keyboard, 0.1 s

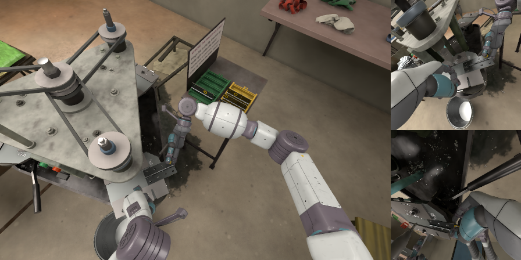R -59 746 240, -24 -6 -97, -3 100 -5, 17, tips 21 39 153, 29 76 155, 6 76 154. L -113 679 41, 9 99 -10, 66 -13 -74, 0, tips 45 -96 117, 40 -136 149, 7 -50 80. Base. Camera 1461, 7 88 47, 100 -8 0

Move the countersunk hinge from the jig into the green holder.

-
